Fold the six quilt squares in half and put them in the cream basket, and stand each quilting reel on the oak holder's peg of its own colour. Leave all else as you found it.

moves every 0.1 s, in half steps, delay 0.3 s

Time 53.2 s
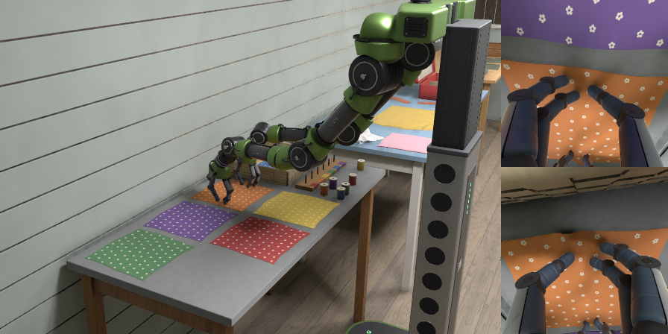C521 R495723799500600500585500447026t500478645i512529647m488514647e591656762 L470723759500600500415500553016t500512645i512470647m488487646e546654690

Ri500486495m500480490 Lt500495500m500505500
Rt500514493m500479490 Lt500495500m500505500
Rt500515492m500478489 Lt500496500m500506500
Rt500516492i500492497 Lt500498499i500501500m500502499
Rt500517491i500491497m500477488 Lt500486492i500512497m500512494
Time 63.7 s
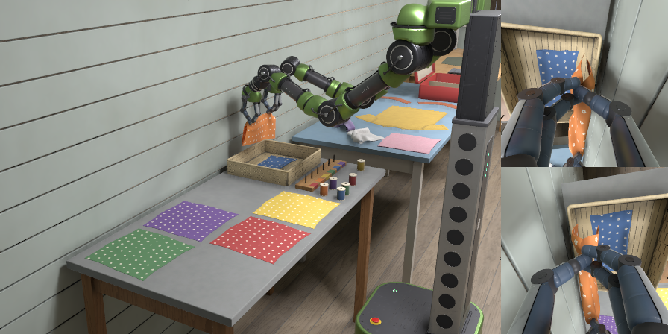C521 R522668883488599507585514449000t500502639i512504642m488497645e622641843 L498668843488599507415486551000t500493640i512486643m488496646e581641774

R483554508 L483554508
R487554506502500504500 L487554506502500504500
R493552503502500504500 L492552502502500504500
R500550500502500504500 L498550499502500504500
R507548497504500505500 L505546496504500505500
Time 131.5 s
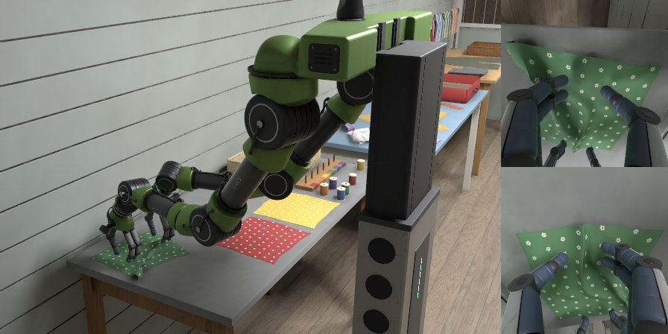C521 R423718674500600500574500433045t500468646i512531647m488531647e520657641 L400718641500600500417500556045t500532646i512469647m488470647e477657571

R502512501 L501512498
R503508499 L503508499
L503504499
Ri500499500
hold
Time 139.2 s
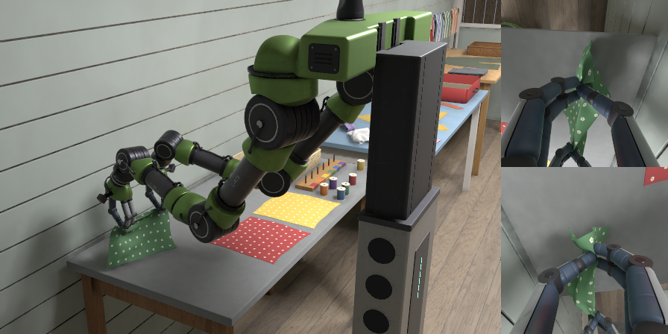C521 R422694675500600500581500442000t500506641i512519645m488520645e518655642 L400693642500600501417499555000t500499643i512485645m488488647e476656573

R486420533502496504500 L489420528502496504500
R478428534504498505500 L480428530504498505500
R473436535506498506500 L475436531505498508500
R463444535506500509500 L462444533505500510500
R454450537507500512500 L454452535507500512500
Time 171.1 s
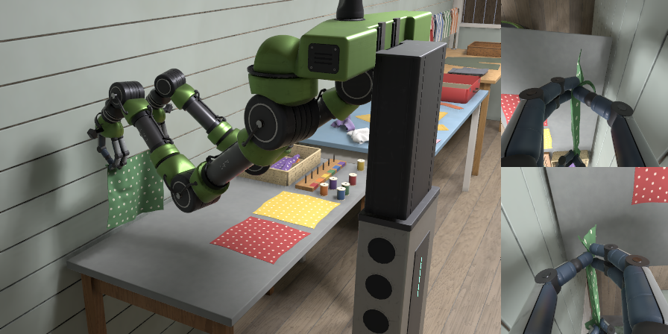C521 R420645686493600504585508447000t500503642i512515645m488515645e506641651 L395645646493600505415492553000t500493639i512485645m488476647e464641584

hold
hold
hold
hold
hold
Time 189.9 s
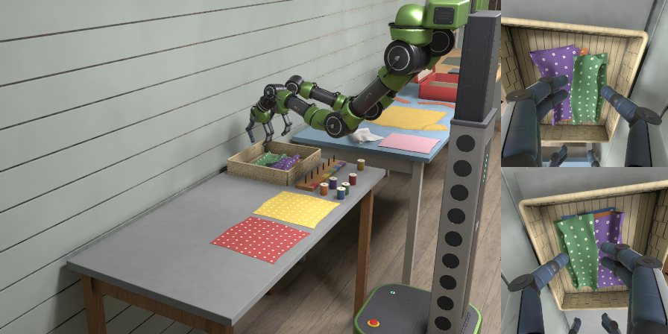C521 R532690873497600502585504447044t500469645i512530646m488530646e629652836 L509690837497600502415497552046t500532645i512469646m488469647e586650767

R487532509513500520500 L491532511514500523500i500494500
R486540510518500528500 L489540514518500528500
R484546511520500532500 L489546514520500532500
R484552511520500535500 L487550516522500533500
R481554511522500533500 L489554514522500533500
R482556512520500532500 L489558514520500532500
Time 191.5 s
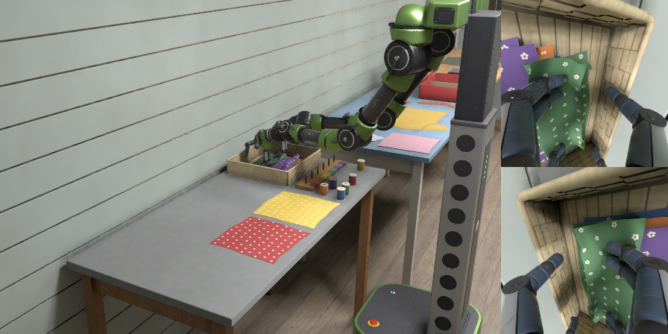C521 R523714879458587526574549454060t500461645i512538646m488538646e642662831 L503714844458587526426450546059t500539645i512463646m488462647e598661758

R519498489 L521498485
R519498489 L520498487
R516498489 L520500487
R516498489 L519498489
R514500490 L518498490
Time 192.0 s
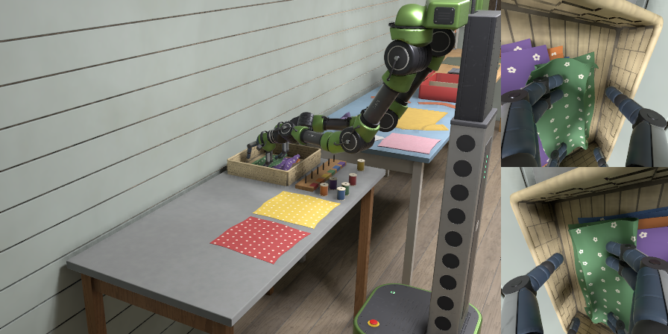C521 R525715877458587526574550454060t500461645i512538646m488538646e644663830 L505715842458587526426450546059t500539645i512463646m488462647e600663756

R513498491 L515498491
hold
L505498496
hold
hold
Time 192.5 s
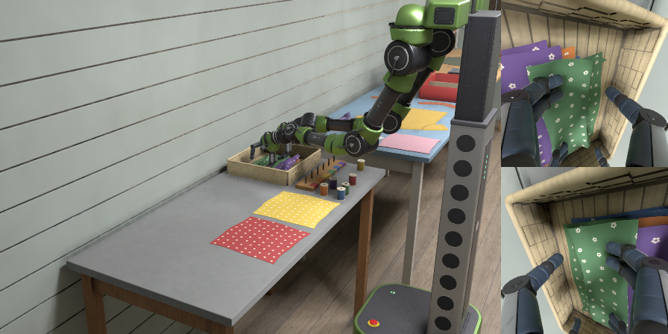C521 R528715876458587526574550454060t500461645i512538646m488538646e648665828 L509715840458587526426450546059t500539645i512463646m488462647e603665753

R503492499 L501490498
R503484499 L502482497
R504480498 L504478498
R508480495 L509482497
R516486489 L520488494
R524490485 L532492492
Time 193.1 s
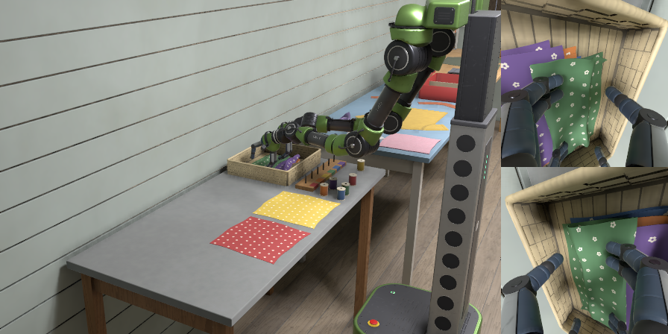C521 R529714875458587526574550454060t500461645i512538646m488538646e648665828 L509714840458587526426450546059t500539645i512463646m488462647e604665752

R532494480 L538494489
R533498478 L541496488
R533502478 L539502487
R532508480 L538506489
R528514482 L534512488
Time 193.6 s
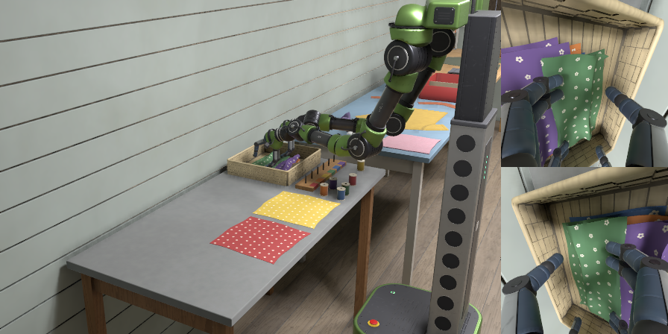C521 R532711873458587526574550454060t500461645i512538646m488538646e652667827 L514711839458587526426450546059t500539645i512463646m488462647e607667750

R527518484 L533514490
R525516483 L529516488
R525512483 L528514487
R524506485 L524510485
R521502485 L523504486
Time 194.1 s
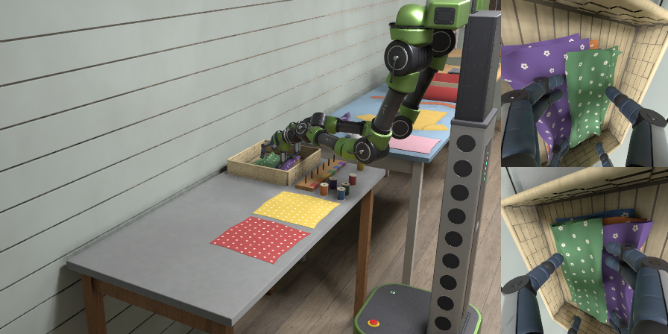C521 R538713870458587526574550454060t500461645i512538646m488538646e658670824 L521713836458587526426450546059t500539645i512463646m488462647e612669746

R516500489 L516500489
R513500491 L513500491
hold
L504498498
hold
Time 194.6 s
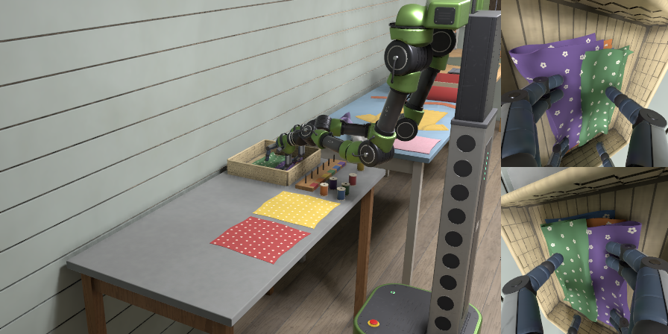C521 R543715867458587526574550454060t500461645i512538646m488538646e663671823 L526715834458587526426450546059t500539645i512463646m488462647e615671743

hold
R503480499t500505500i500495500m500495500 L501480498t500495500i500505500m500505500
R503460499 L502462497
R503436499494500491500t500505500 L499438494493500488500t500495500m500505500
R505424496485500479500t500501500i500500501m500500501 L498424492485500479500t500499500i500501500m500501500
R509418494480500468500t500509498i500494499m500494499 L496418488480500468500t500492499i500506500m500507499
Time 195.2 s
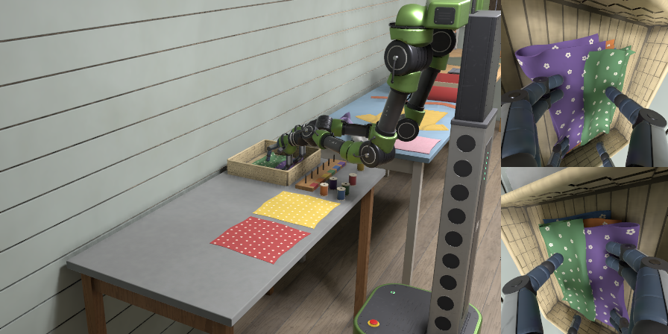C521 R544715866458587526574550454058t500462645i512537646m488537646e664672823 L527715834458587526426450546058t500538645i512463646m488463647e616671742

R512420489478500464500t500503500i500497500m500497500 L499420483478500464500t500498500i500503500m500502500
R516424486477500461500t500509499i500493499m500493499 L501424479476500463500t500492499i500506499m500506499
R520428484476500463500t500498501i500500501m500500501 L504428476478500464500t500502500i500499500m500499500
R521438482478500467500 L506438475480502468500i500499500
R520450484482500472500 L505450477482502472500t500503501
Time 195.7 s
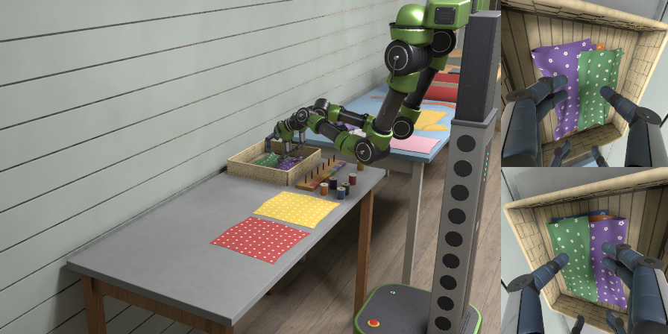C521 R545701866471594518580534450043t500470645i512531646m488531646e658670825 L526701831471594518420466549043t500530645i512470646m488470646e611669747

R516464486489500481500i500501500m500501500 L505464482487500480500
R511476490491500487500 L501476487490500486500
R508488495495500492500 L503488492495500492500
hold
hold
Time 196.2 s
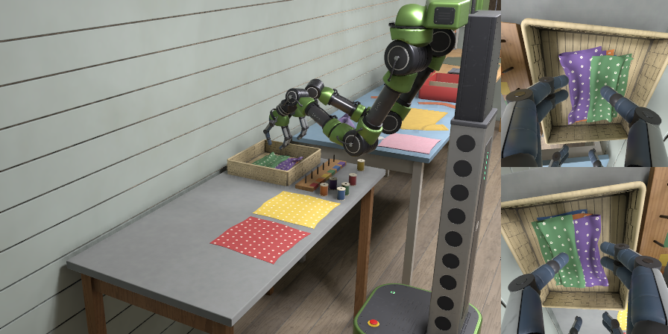C521 R549689862492600505585509447044t500469646i512530647m488530647e647665828 L527689827492600505416491553045t500531645i512470646m488470646e602664754

R501498498
L501498498
hold
B500502500
B500506500
B500513499
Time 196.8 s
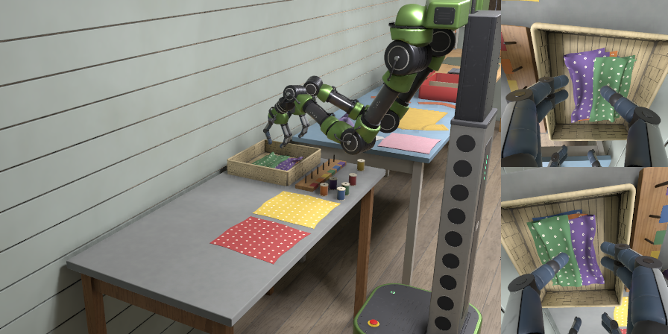C521 R550688862496600503585505447045t500469646i512531647m488531647e645664829 L528688826496600503415495553045t500531646i512470646m488470646e600663755

L500498496 B500521499
B499529499
B499536500
B499543499
B499549499
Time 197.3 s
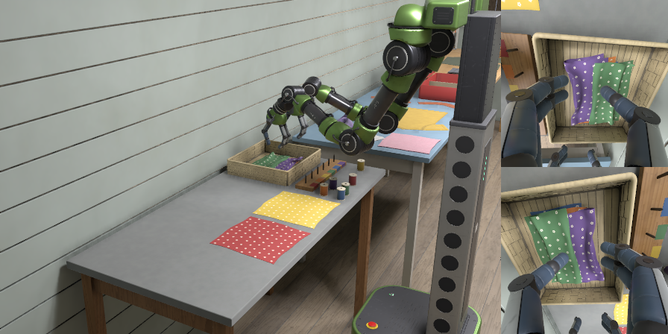C521 R547688857495600503585505447045t500469646i512531647m488531647e643664825 L525688821495600503415495553045t500531646i512470646m488470646e598663751

B499554498
B499559498
B499564498
B499568498
B499570498
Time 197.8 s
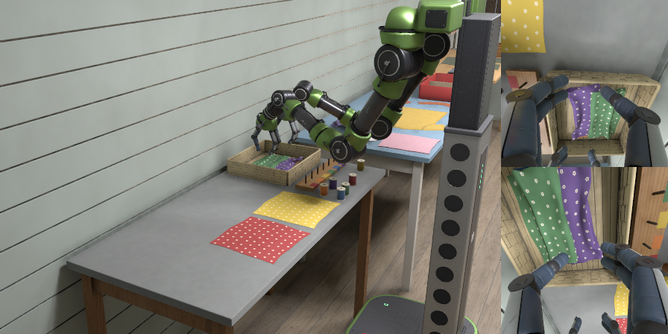C521 R536688836496600503584505447045t500469646i512531647m488531647e632664805 L513688801495600503416495553045t500531646i512470646m488470646e587663732

B498573498
B498575498
B498576498
B499576498
B499575498
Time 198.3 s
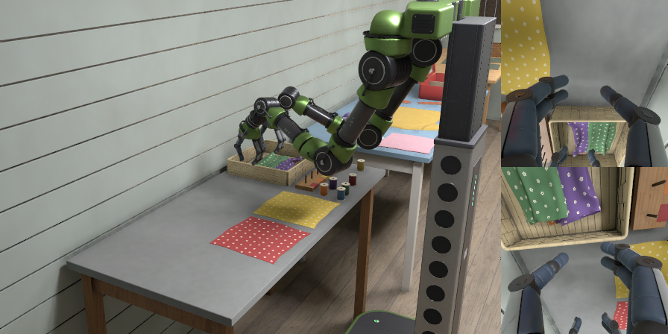C521 R518688806496600503584505446045t500469646i512531647m488531647e615664775 L496688770496600503416495554045t500531646i512470646m488470646e569663702

B499574498
B498572498
B499569498
B499565498
B499561499
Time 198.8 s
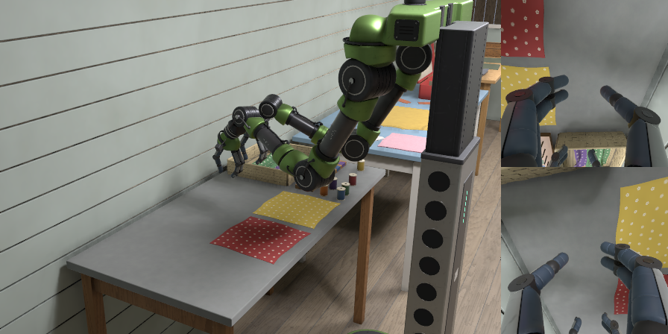C521 R499688773496600503584505445045t500469646i512531647m488531647e596664742 L476688738496600503416495555045t500531646i512470646m488470646e550663669

B498556499
B499551499
B499545498
B499539499
B499532499
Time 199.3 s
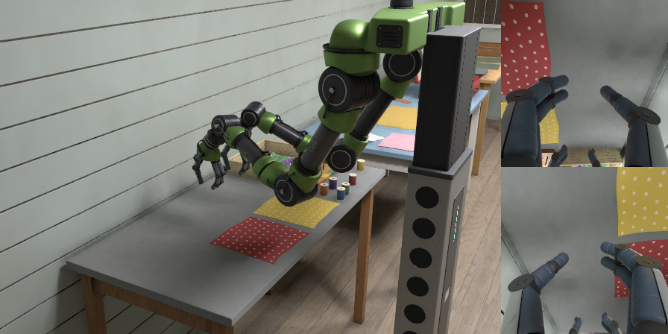C521 R485688749496600503583505445045t500469646i512531647m488531647e580664714 L462688713496600503417495555045t500531646i512470646m488470646e533663641

B500525499
B500517499
B500509500
hold
hold
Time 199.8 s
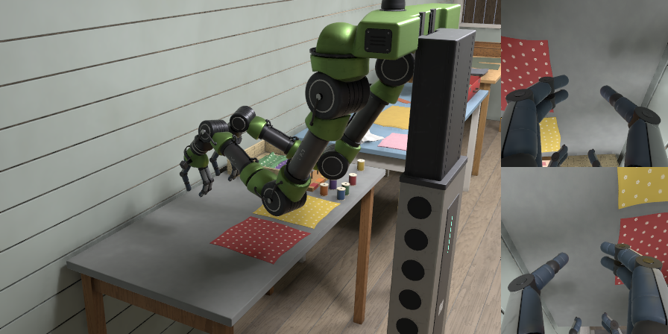C521 R475688732496600503583505445045t500469646i512531647m488531647e570664697 L452688697496600503417495555045t500531646i512470646m488470646e523663625

hold
hold
hold
R518502483 L518502483
R538508470 L538508470
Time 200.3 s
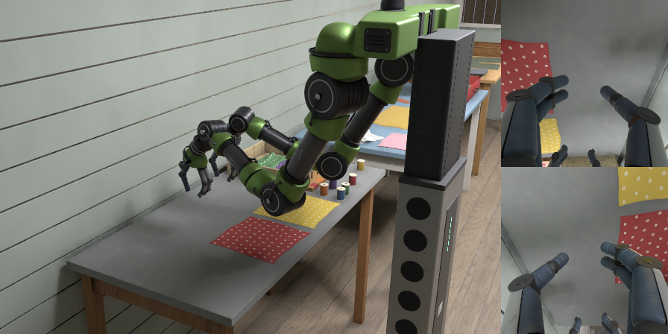C521 R475688732496600503583505445045t500469646i512531647m488531647e569664696 L452688697496600503417495555045t500531646i512470646m488470646e522663623

R566516450498500499500 L565514451498500499500
R584518436499502497500 L583520437498502499500
R595522426498502496500 L593522427498502496500
R598524423498502496500 L597524424498502496500
R598524423 L595524423
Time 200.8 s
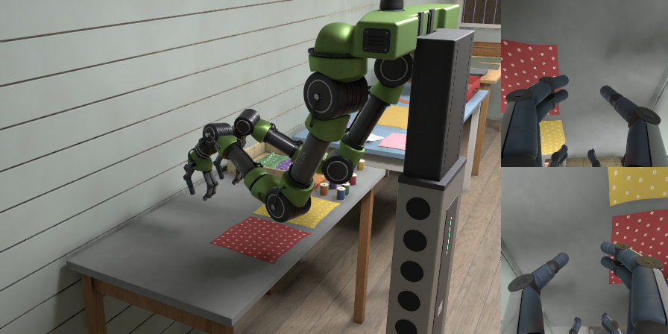C521 R481690727496600503583505445045t500469646i512531647m488531647e574666693 L458689691496600503417495555045t500531646i512470646m488470646e526666620

R597524424498500496500 L595526426498502496500
R599524424498500496500 L595526426496502495500
R597524427498502496500 L594524428
R587522432498502496500 L586522434
R572518444 L572518444
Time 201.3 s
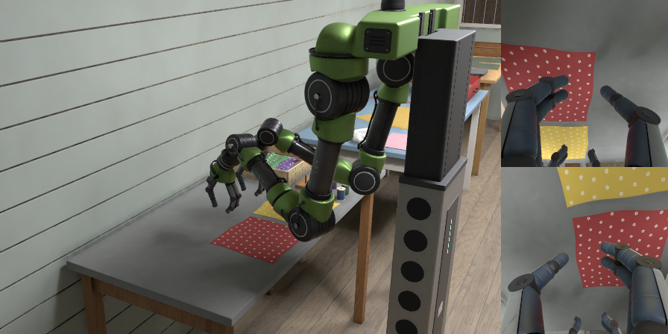C521 R501695711498600502583503444045t500469646i512531647m488531647e593673686 L478695676498600502418497557045t500531646i512470646m488470646e540673604

R552512460 L550512459
R536508473 L533508474498500499500
R519504486498500499500 L519504486
hold
R504500498498500499500
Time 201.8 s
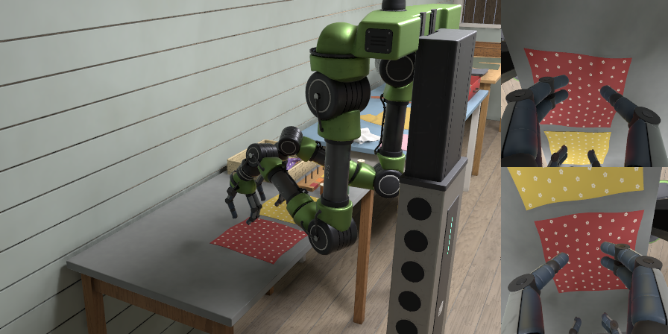C521 R517698699499600501582501443045t500469646i512531647m488531647e611675682 L493699664499600501418499557045t500531646i512470646m488470646e552675588

hold
hold
hold
R502514501 L502514501
R502532504 L504532505
R505556508 L505556508
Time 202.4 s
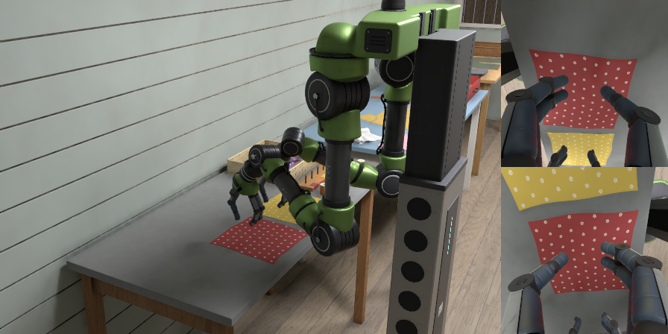C521 R519699698500600500582500443045t500469646i512531647m488531647e613675682 L494699663499600500418499557045t500531646i512470646m488470646e554675586

R503572509 L506572509
R505582508 L506582506
R504584505 L505584503500498500500
R503574502 L503574499
R502562501 L503562499
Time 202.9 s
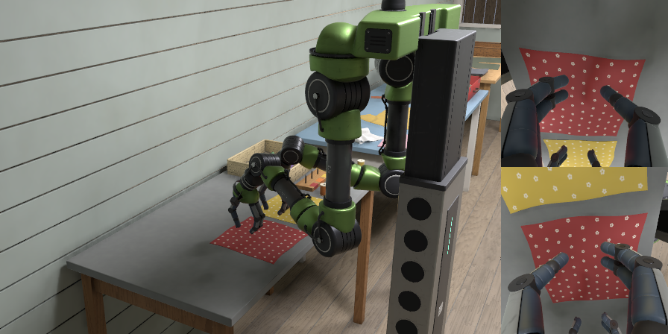C521 R519708699500600500582500443045t500469646i512531647m488531647e616674682 L495708665500600500418500557045t500531646i512470646m488470646e555674585

R501544498 L501544498
R503530499500498500500 L501530498
L501516498
R503506499
hold
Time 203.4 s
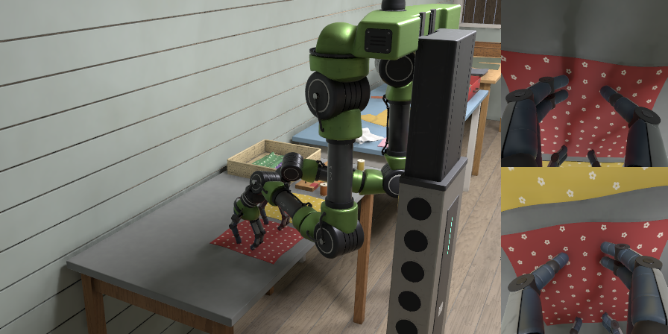C521 R519722700500600500582500443045t500469646i512531647m488531647e619674682 L495722665500600500417500556045t500531646i512470646m488470646e556674583

Lt500501500i500500501
Lm500500501
hold
Rt500505500i500495500m500495500 Lt500495500i500504501m500504501
Li500505500m500505500
Lt500495500m500505500
Rt500505500i500495500m500495500 Lt500495500i500505500m500506500
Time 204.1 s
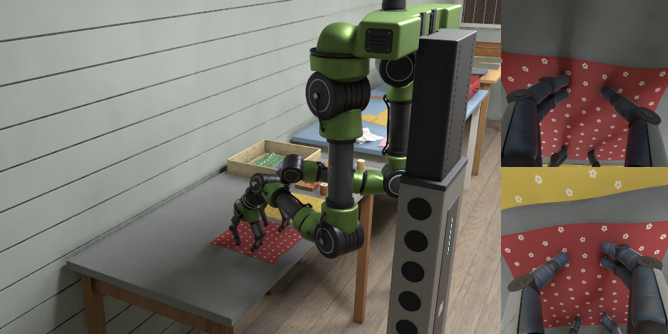C521 R519723700500600500582500443045t500468645i512530647m488530647e619674682 L495723665500600500417500556045t500531646i512470646m488470647e556674582

R500504500t500505500i500495500m500495500 Lt500495500i500505500
Rt500505500i500494500m500495500 Lt500495500i500505500
Rt500506500m500494500 Lt500495500i500506500m500501500
Rt500506500i500499500m500495500 Lt500495500
Rt500506500m500495500 Lt500495500i500501500
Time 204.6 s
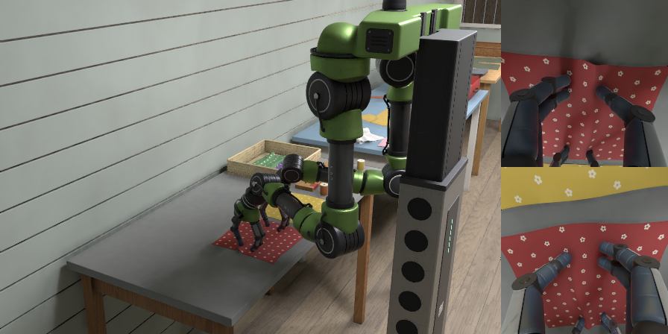C521 R519723700500600500583500444036t500473646i512529647m488525647e619674682 L496723665500600500417500556035t500524646i512472647m488472647e556674583

Rt500502499i500499499m500495500 Lt500494499
R503506499500500500500m500495500 Lt500494499i500502499
Rm500495500 Lt500495500i500502500
Ri500499500m500494500 Lt500496500i500501499
Lt500496500
